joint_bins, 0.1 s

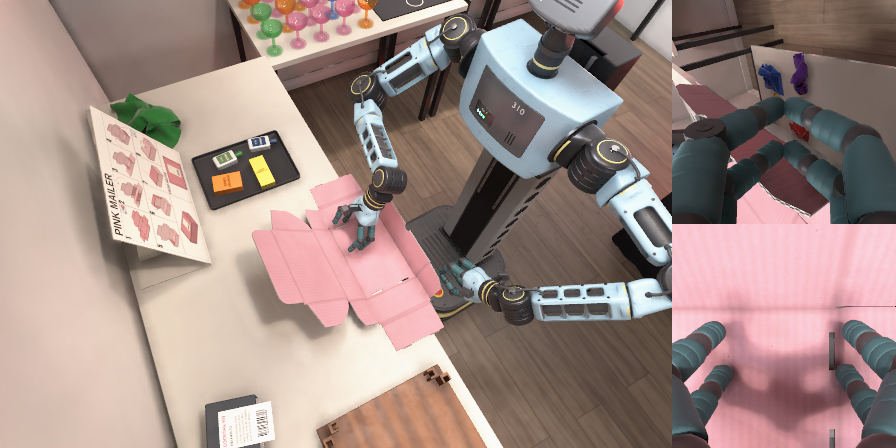R joints 54 22 -76 99 -150 87 -14, 506 -37 845, 47 -3 -88, -7 -100 0, 80, tips 19 -48 131, 19 48 131, -19 48 131, -19 -49 131. L joints 89 86 -125 119 -47 39 76, 338 203 860, 5 -76 -65, 16 65 -74, 0, tips 19 7 130, 19 -6 131, -19 -7 130, -19 7 130. Torso joints 699. Base. Camera 836 417 1886, -26 -42 -87, -86 50 2

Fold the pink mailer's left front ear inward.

128 128 128 128 128 128 128 184 128 128 128 128 128 128 128 128 128 128 128 128 126 116 132 115 135 133 125 0 128 128 128 128 128 128 128 128 128 128 128 128 128 128 128 128
